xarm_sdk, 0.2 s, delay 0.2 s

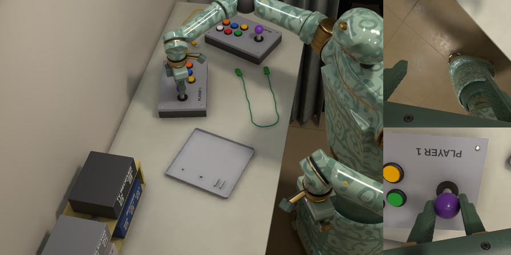R 576 -395 102, 0 0 -100, 2 100 0, 34. L 409 338 269, 0 0 -100, 0 -100 0, 110. Base. Camera 786 951 1426, -11 -65 -75, -96 26 -8
right.set_servo_cartesian([575.8, -395.0, 102.3, -179.8, 0.2, 179.0])
right.set_gripper_position(259)
left.set_servo_cartesian([409.1, 338.0, 268.8, 180.0, 0.0, 0.1])
left.set_gripper_position(850)
base.move(0.0, 0.0, 0.0)

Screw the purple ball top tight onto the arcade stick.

right.set_servo_cartesian([575.3, -394.9, 102.6, -179.8, 0.2, 178.9])
right.set_gripper_position(182)
left.set_servo_cartesian([408.7, 338.3, 268.9, 180.0, -0.1, 0.1])
